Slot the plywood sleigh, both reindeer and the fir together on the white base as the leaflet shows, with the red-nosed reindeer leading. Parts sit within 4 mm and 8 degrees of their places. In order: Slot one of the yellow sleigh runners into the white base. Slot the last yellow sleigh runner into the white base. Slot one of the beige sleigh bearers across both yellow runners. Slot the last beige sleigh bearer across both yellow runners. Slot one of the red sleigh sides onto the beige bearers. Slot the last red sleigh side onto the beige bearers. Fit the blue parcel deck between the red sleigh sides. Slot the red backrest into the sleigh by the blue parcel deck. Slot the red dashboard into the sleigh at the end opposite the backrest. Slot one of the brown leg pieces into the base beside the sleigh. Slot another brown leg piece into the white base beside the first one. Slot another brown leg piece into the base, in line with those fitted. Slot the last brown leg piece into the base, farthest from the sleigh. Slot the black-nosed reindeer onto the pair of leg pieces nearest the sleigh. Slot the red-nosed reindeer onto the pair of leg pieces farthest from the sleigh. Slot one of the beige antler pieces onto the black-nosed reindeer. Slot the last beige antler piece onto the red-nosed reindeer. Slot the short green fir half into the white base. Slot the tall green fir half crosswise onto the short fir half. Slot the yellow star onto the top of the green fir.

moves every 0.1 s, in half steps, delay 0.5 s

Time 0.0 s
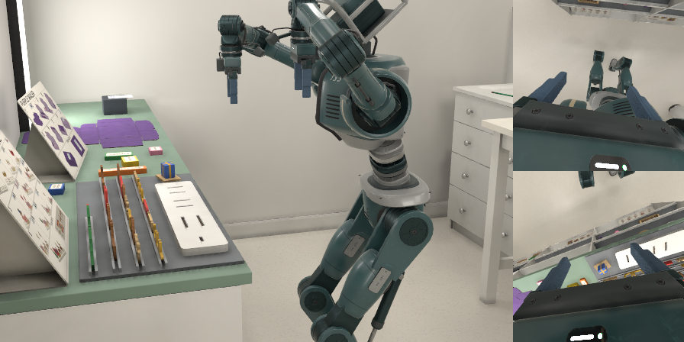C516 R479589759499600500512500401110e498553830 L529574695500600500488500599110e547541625

hold
R500496500 L500496500
R500484500e500484500 L500484500e500484500
R500466500e500466500 L500466500e500466500
R500454500e500456500 L500454500e500456500
R500450500e500454498 L500450500e500456502
R500452500e500456498 L500452500e500456502
R500456500e500458500 L500456500e500458500
R500458500e500458500 L500458500e500458500
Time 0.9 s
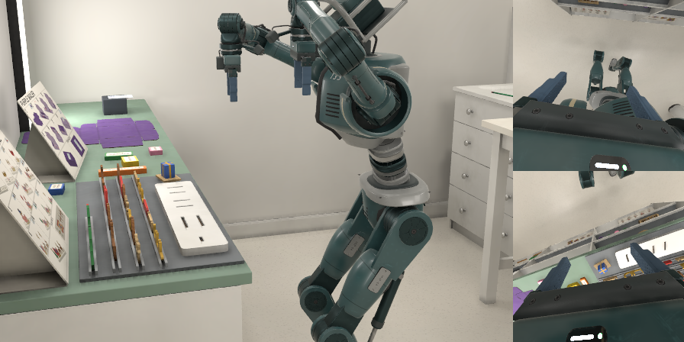C516 R479586759499600500512500401110e498551830 L529572695500600500488500599110e547540625

R500458500e500458500 L500460500e500458500
R500460500e500458500 L500460500e500458500
R500466500e500462502 L500466500e500460498
R500478500e498470502 L500478500e500470496
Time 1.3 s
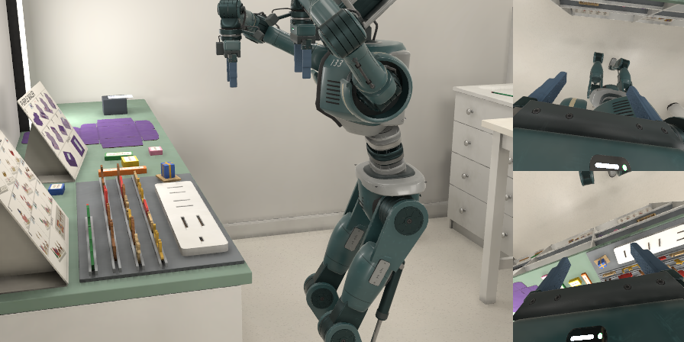C516 R479576759499600500512500401110e498542830 L529561695500600500488500599110e547530625

hold
hold
hold
hold
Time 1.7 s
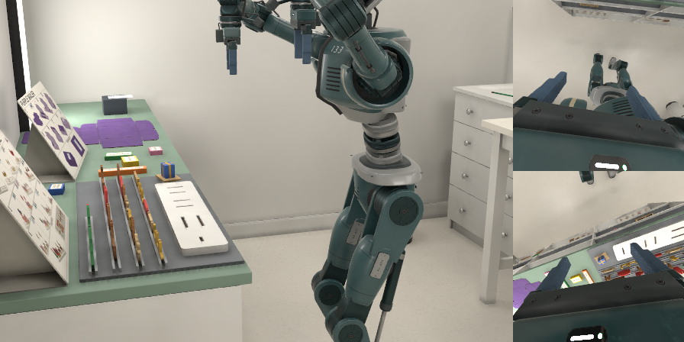C516 R479567759499600500512500401110e498532830 L529552695500600500488500599110e547521625

hold
hold
B502503504
B506508509
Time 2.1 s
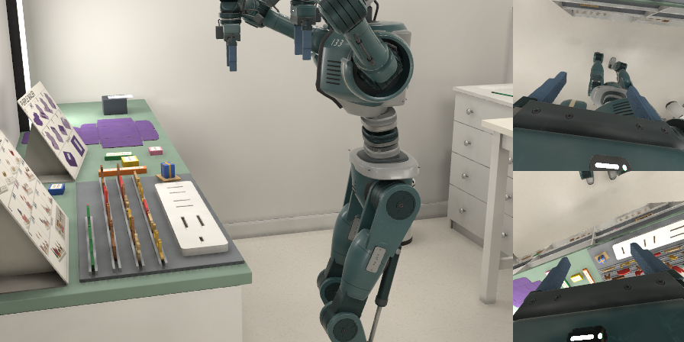C516 R479565759499600500512500401110e498529830 L529551695500600500488500599110e547517625

B509512514
B512516518
B515520522
B518524526
B520528531
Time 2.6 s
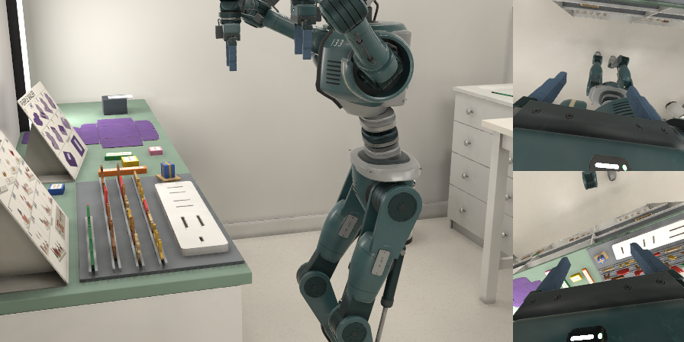C516 R479565758499600500512500401110e497529830 L529550694500600500487500599110e547517624

B522531535
B524534537
B525536539
B526537541
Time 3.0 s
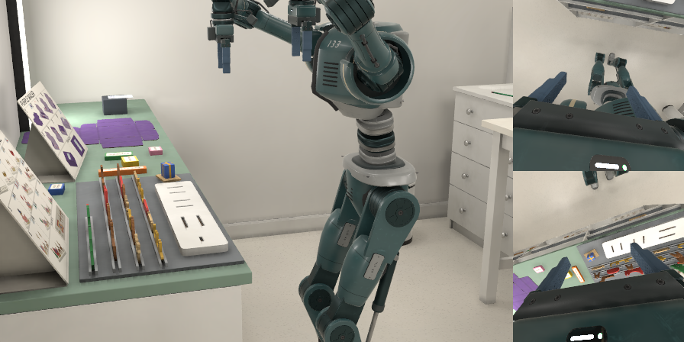C516 R474565744499600500518500402110e489529818 L528550683500600500481500598110e549517615

B527538542
B527538543
B527539543
B527539543
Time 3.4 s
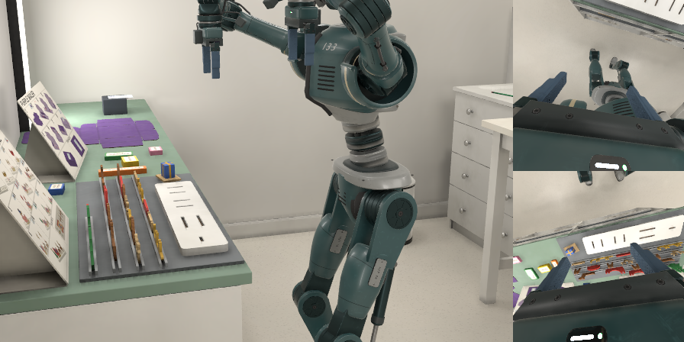C516 R466565717499600500528500404110e474529793 L526551662500600500471500596110e555517598

B527538542
B526536541
B525534539
B523532535
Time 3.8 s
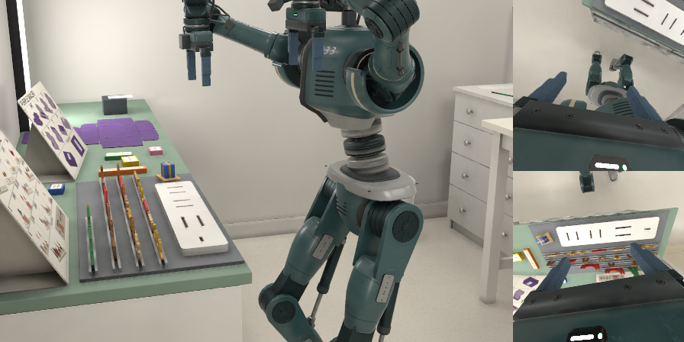C516 R461565684499600500540500409110e460529762 L528551638500600500459500591110e564517578

B521529532
B518526529
R500500502 B516522525
B514518520
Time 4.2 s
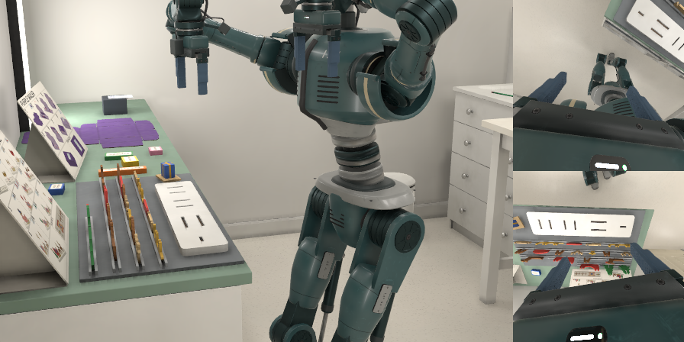C516 R461565652499600500552500414110e450529728 L533551614500600500448500585110e577517559

B511514516
B507510511
B504505506
hold
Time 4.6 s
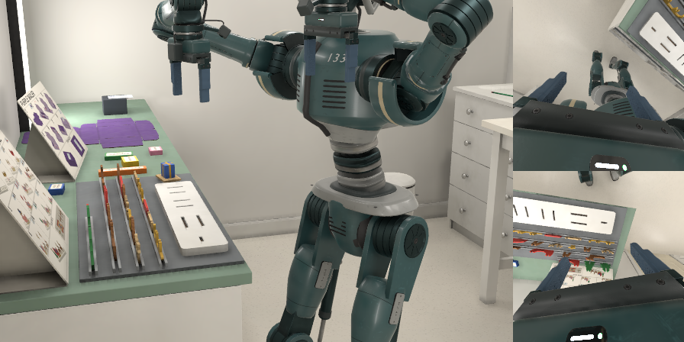C516 R463565627499600500559500420110e444529701 L538551596500600501440500580110e588517545

hold
hold
hold
hold
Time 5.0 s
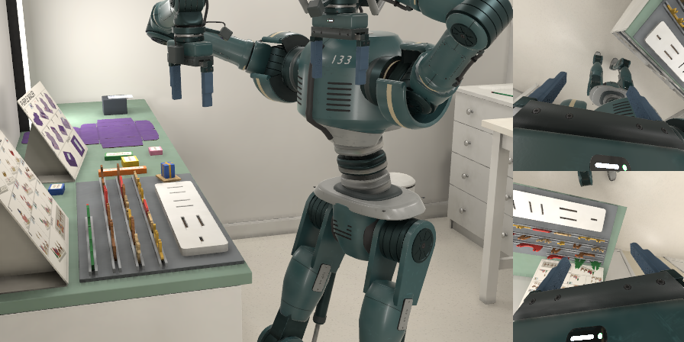C516 R465565616499600500563500422110e443529687 L541551588500600501437500577110e594517539

R490522503500524500460
R478546506500550500460
R469574509500572500460
R465594509500584500460
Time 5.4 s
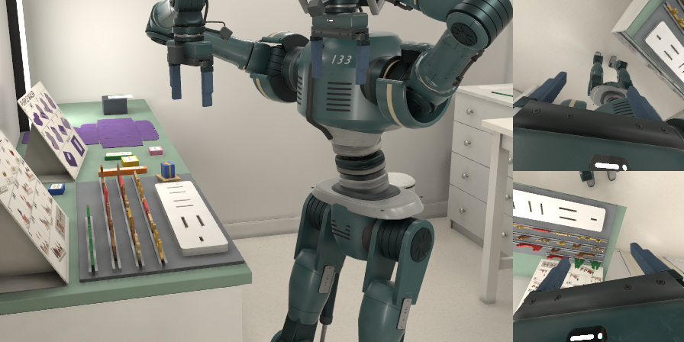C516 R465565616500600500563500422110e443529686 L541551589500600500437500577110e594517539

R463608509500592500460e488536525
R463612511500592500460e490536521
R461616512500594500460e490542519
R463616509500592500461
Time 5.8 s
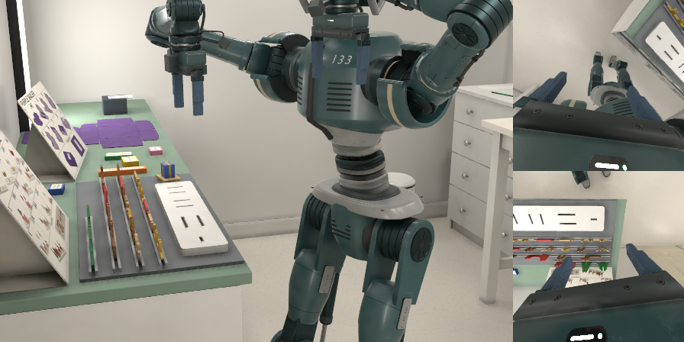C516 R462572617499600500542500409092e442531687 L541551589500600500437500577110e594517539

R463616509500592500500
R463616509500590500500
R465614511500586500500
R469606509500576500500
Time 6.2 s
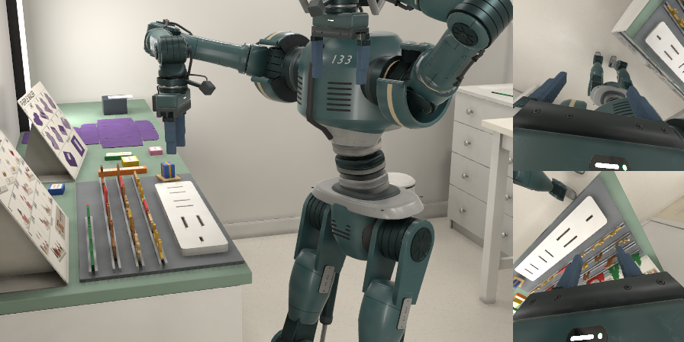C516 R454595619500600500476500403056e439538692 L541550588500600500437500577110e594517538

R476586506500558500500e497534494
R486562503500536502500
R494530501498516502500
hold
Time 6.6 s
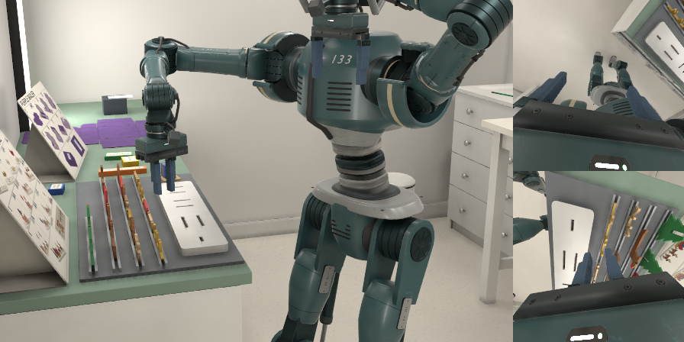C516 R446621621500600500420501440022e437549694 L541551588500600500437500577110e594517538

hold
hold
R500500500
hold
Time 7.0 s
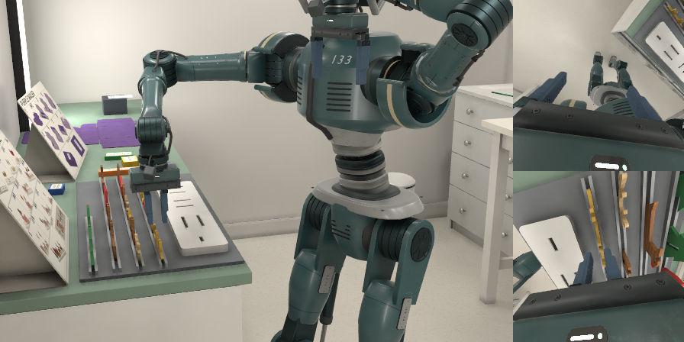C516 R441637622500600501404500473022e437557693 L541551588500600500437500577110e594517538

hold
R498522496
R497544492502498500500
R497550494
R498542496
R500524500
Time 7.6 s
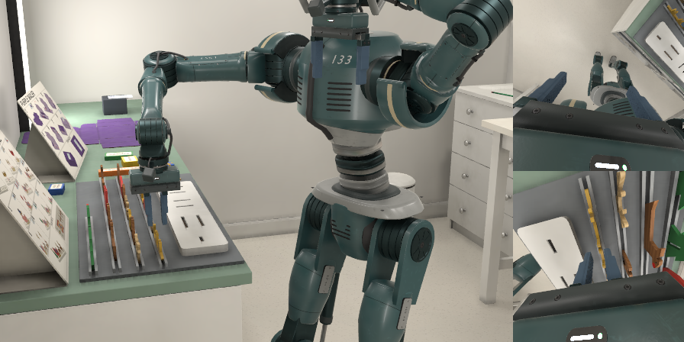C516 R441638622500600500404500474022e437558694 L541551588500600500437500577110e594517538

hold
hold
R500500500498500500478
hold
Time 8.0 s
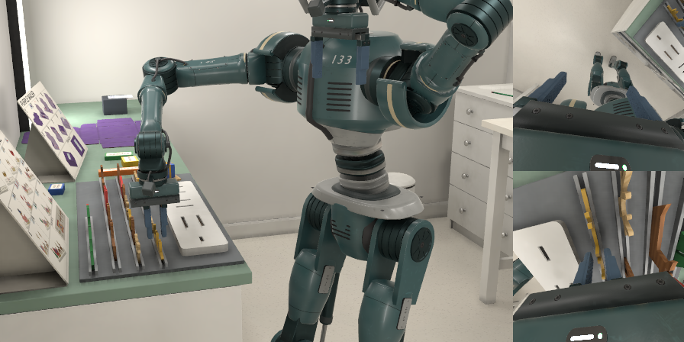C516 R440646621500600501404500473022e437561691 L541551588500600500437500577110e594517538

R500500500
hold
hold
hold
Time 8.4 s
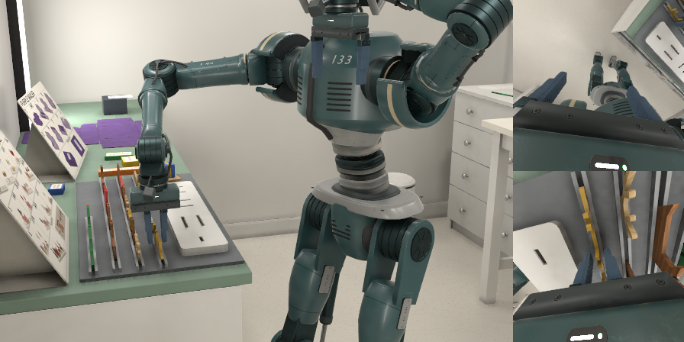C516 R441648621500600500404500473022e438563690 L541551588500600500437500577110e594517538

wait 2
R500478500
R500458502
R503448512
R509452529
R516460561
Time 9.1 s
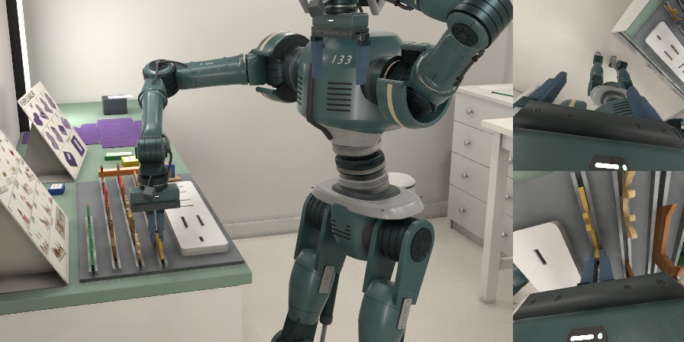C516 R441648621500600500404500473006e438563690 L541551588500600500437500577110e594517538

R524474588e506480588
R530486604e515488599
R530496606502502498500e521496600
R527508600e527504596
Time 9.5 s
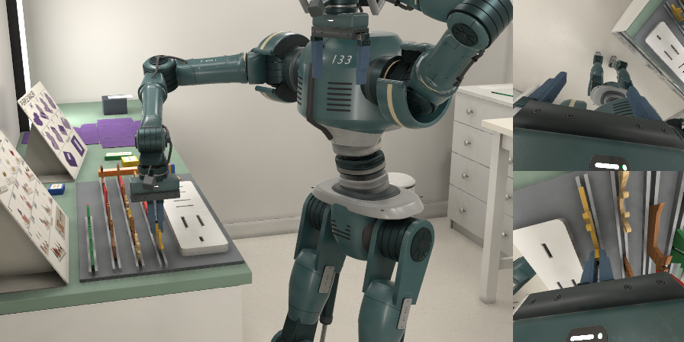C516 R441641622500600500404500473006e437560693 L541551588500600500437500577110e594517538

R524518590e532506585
R520526564
R511530535
R503520514
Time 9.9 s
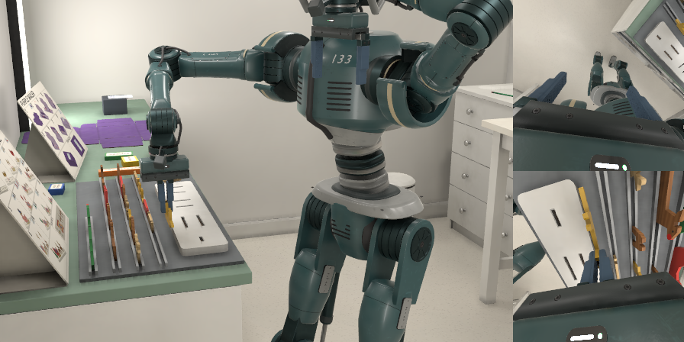C516 R445634639499600499404499473006e439556711 L541550589500600500437500577110e594517538

R500508504
hold
hold
hold
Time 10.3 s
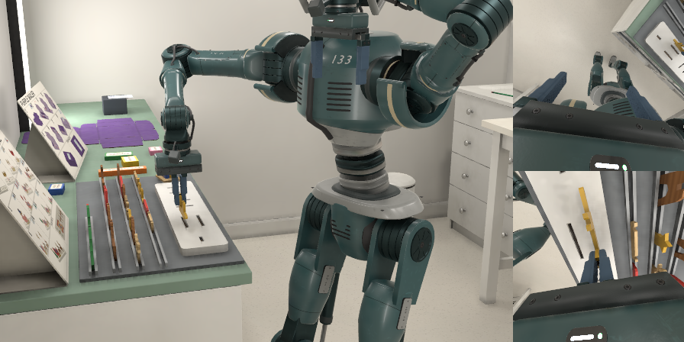C516 R451638658500600500404500474006e445557728 L541550589500600500437500577110e594517538

hold
hold
R500502500
R498506502
R498510502500498502500
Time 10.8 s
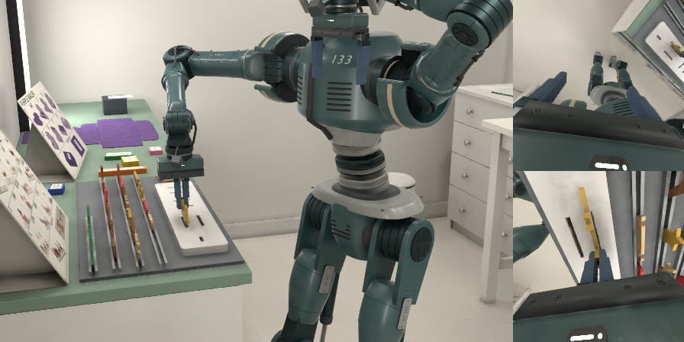C516 R451641660500600500404500474006e446558729 L541551588500600500437500577110e594517538

R498512502
R500512500
R500512500
R500512500
R500512502
R500512502
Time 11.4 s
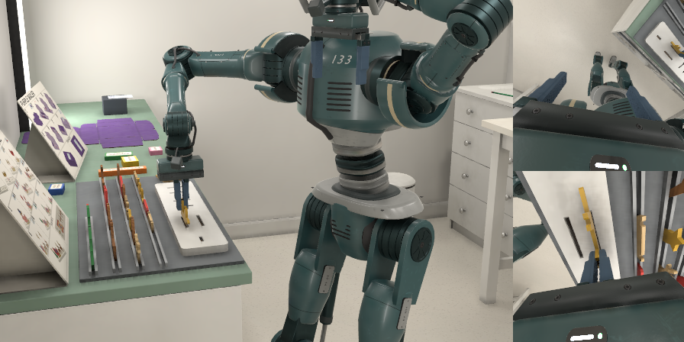C516 R451642660500600500404500473006e446558729 L541551588500600500437500577110e594517538

R500512500
R500508500502500500500
hold
hold
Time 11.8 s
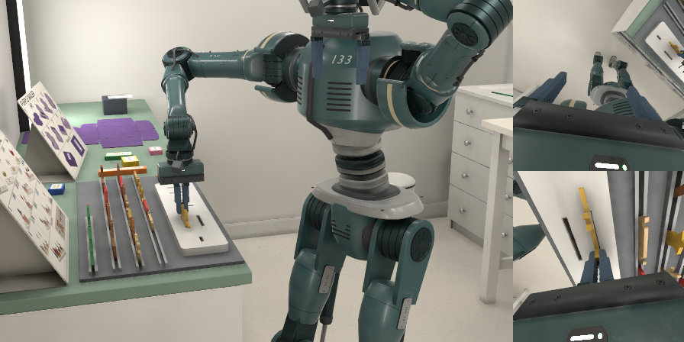C516 R451644660500600500404500473006e446559729 L541550588500600500437500577110e594517538

R500500500500500500500
hold
hold
hold
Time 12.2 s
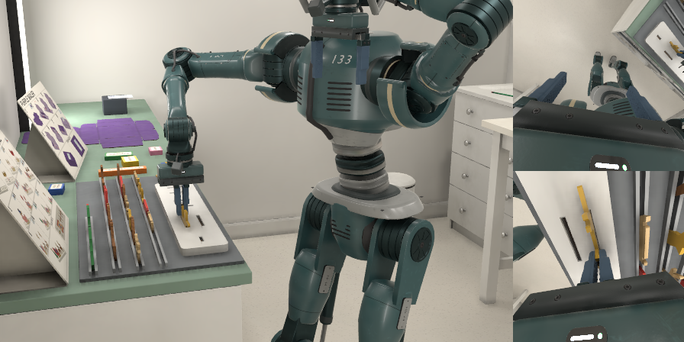C516 R451645660500600499404499473006e446559729 L541551589500600500437500577110e594517538

R500500498500500500516
hold
R500500500
hold
R500496502
R500478500502500500500
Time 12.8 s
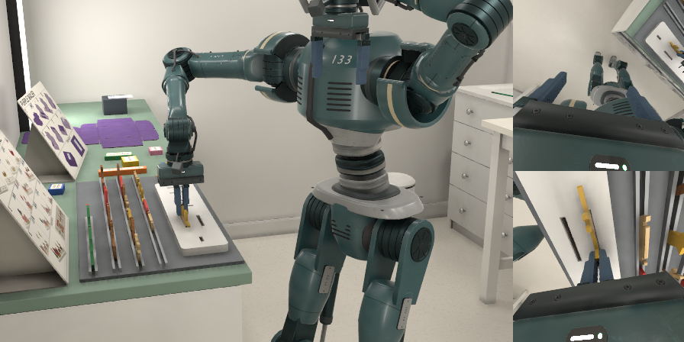C516 R451645660500600499404499473006e446559729 L541551588500600500437500577110e594517538

R498456500
R491436513
R481426532
R461446560
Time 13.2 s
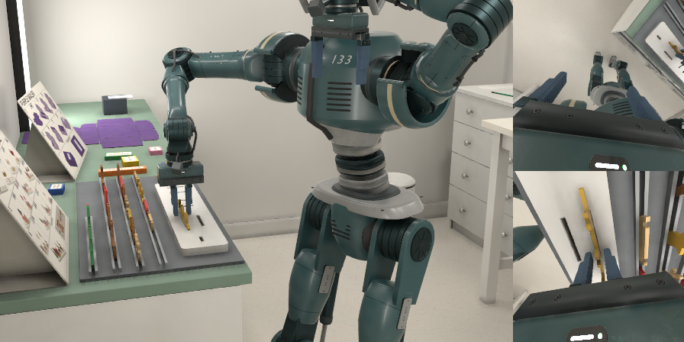C516 R451645660500600499404499473022e446559729 L541551588500600500437500577110e594517538

R446476585
R439494598
R439500598
R439504598
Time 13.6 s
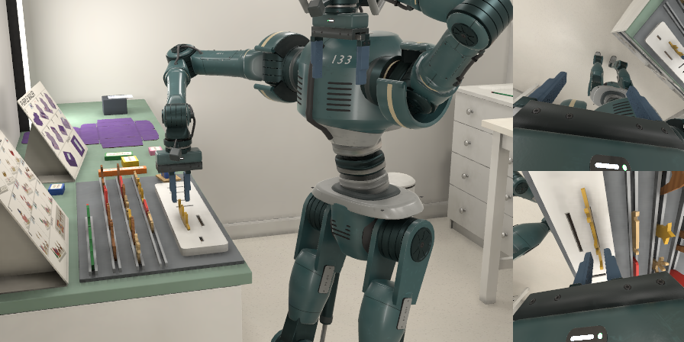C516 R449634662500600500404500473022e448557733 L541551588500600500437500577110e594517538

R437508598
R437510598e545510530
R437514598e534512523
R440520594
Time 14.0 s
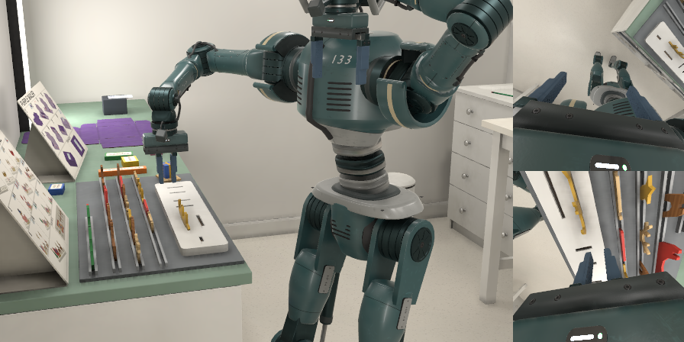C516 R438629680500600500404500473022e460557749 L541551589500600500437500577110e594517538

R446524585
R460528562
R475528538500502502500
R490520517
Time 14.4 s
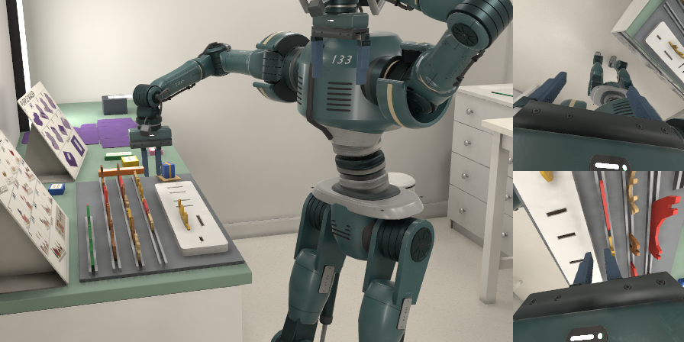C516 R425631702500600500404500473022e471559758 L541551588500600500437500577110e594517538

hold
hold
hold
hold
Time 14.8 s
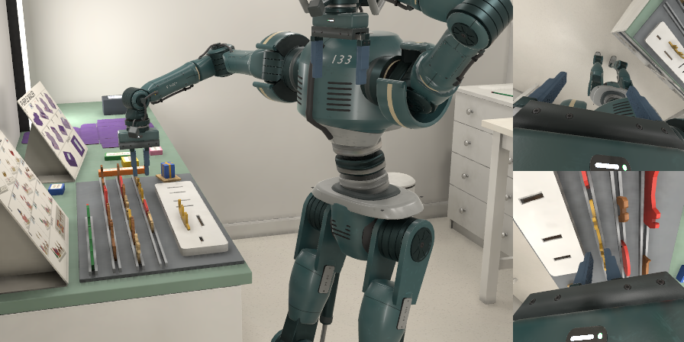C516 R414636718500600500404500473022e473559759 L541551589500600500437500577110e594517538

R498522500
R496542502
R496548502
R498540500500498500500
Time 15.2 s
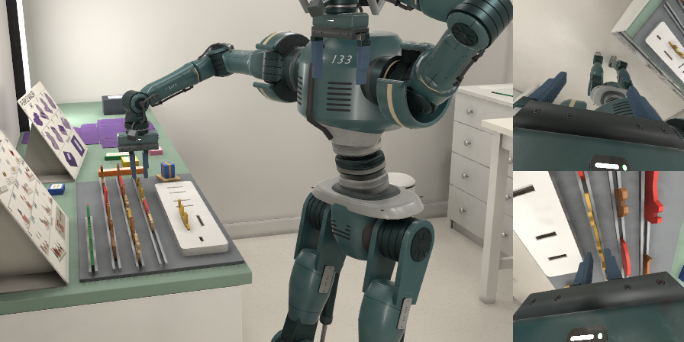C516 R414638719500600500404500474022e473559759 L541551588500600500437500577110e594517538

R500524500
R500508500500500500500
hold
R500500500500500500478
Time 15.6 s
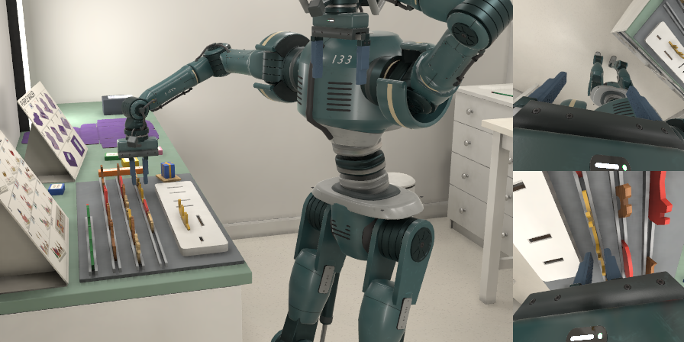C516 R413644719500600500403500474022e471559758 L541551588500600500437500577110e594517538

hold
hold
hold
hold
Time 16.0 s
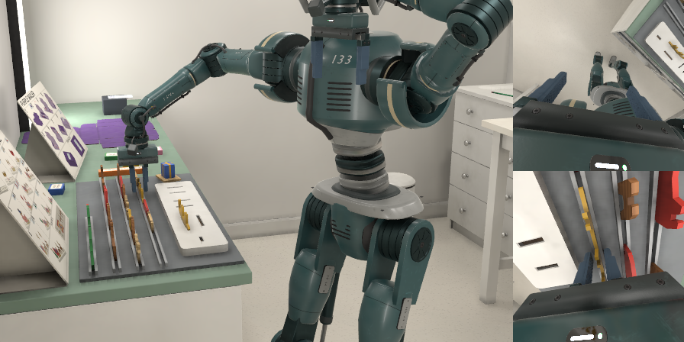C516 R413648719500600500404500473022e469559756 L541551588500600500437500577110e594517538

hold
hold
hold
R500478500
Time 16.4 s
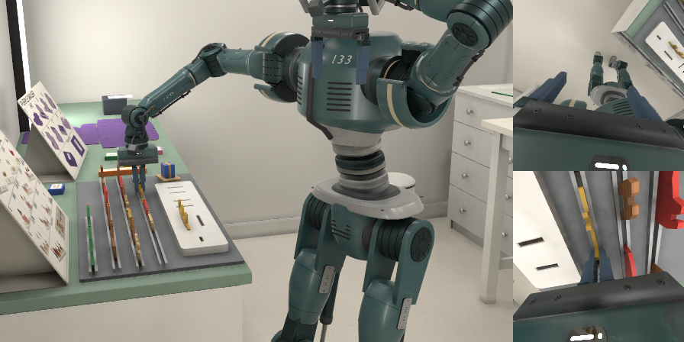C516 R413648719500600500404500473006e469559756 L541551588500600500437500577110e594517538

R502456498
R511444487
R525442470e521508512
R547448441
R569460419
R580472406
R582480404
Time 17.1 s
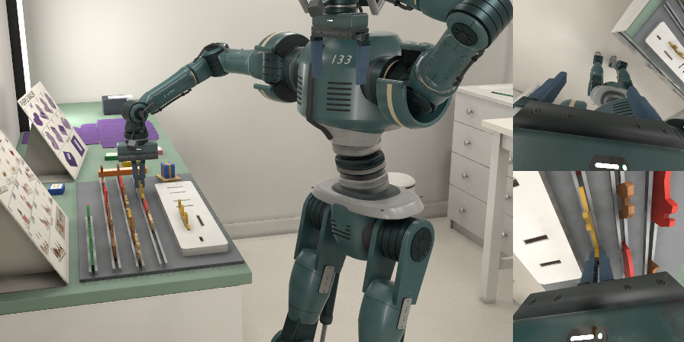C516 R413643719500600500404500473006e471559758 L541551588500600500437500577110e594517538

R583488402
R583496402
R583504402
R581510402500500498500
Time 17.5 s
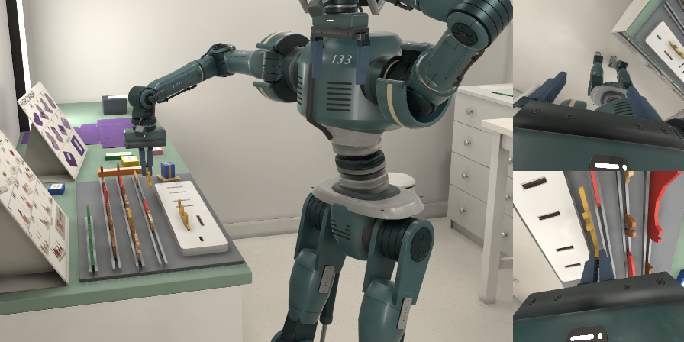C516 R423632708499600500404499473006e474559760 L541551589500600500437500577110e594517538

R578522406e420494419
R571536417e425498408
R549544443e447502425
R527546471
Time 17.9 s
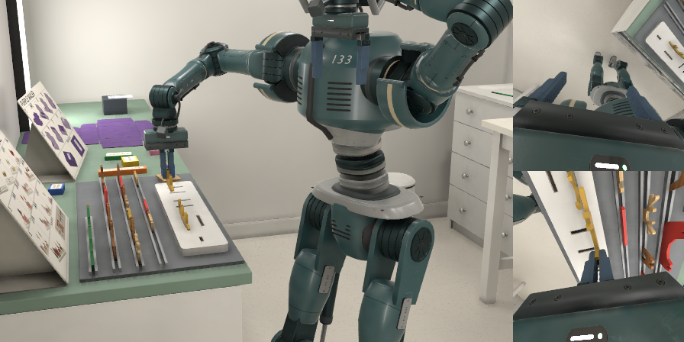C516 R440629687499600500404499473006e467558755 L541551588500600500437500577110e594517538

R511530489
hold
hold
hold
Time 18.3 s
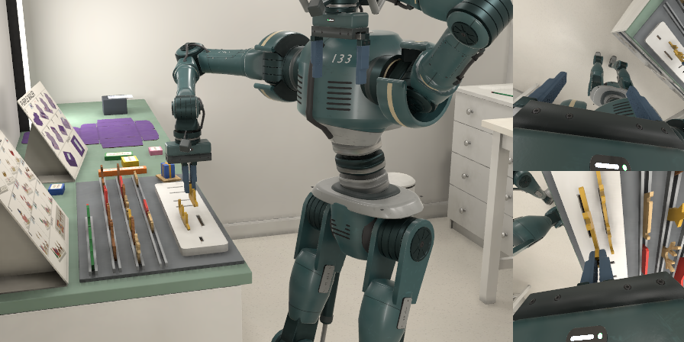C516 R457634667500600501404500473006e451557738 L541551588500600500437500577110e594517538

hold
hold
hold
R500502500
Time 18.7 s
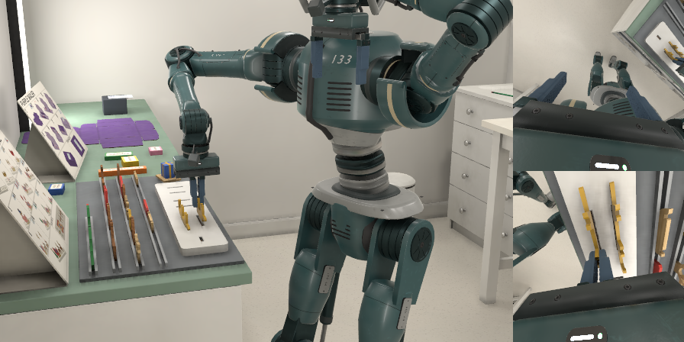C516 R461640663500600500404500473006e447558732 L541550588500600500437500577110e594517538

R498508500
R498512500
R498512500
R500510500
R500510500
R500512502
R500512502
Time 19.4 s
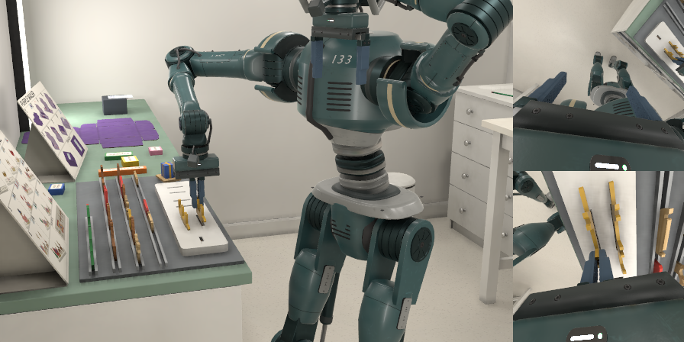C516 R460642663500600500404500473006e447559732 L541551588500600500437500577110e594517538

R500508500
R500504500
hold
hold
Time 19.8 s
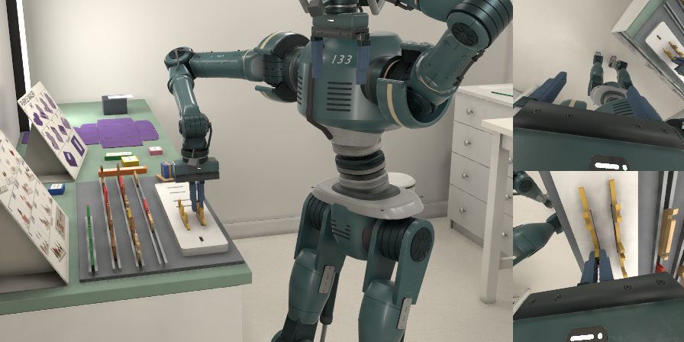C516 R460644663500600500404500473006e447559731 L541551588500600500437500577110e594517538

R500500500500500500517
hold
hold
hold
R500494500
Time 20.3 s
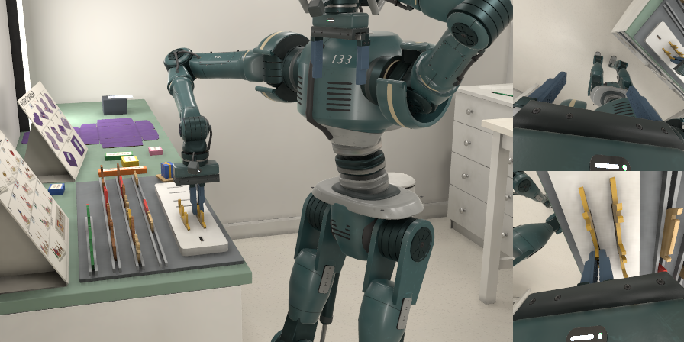C516 R460645663500600500404500473006e447560730 L541551588500600500437500577110e594517538

R500474500
R496452498
R481434494
R461434488
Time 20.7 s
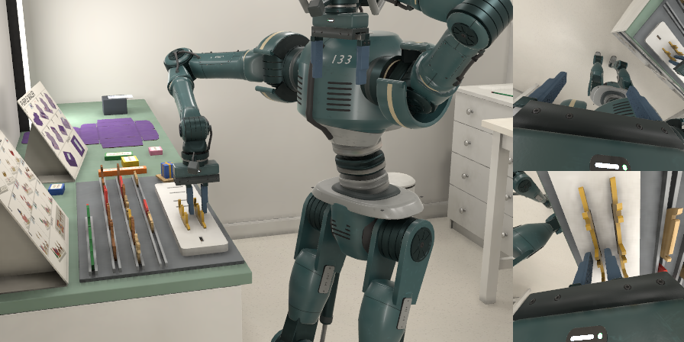C516 R460645663500600500404500473023e447560730 L541551588500600500437500577110e594517538

R428468479
R405506471
R399530467e476498456
R409538470e476500454
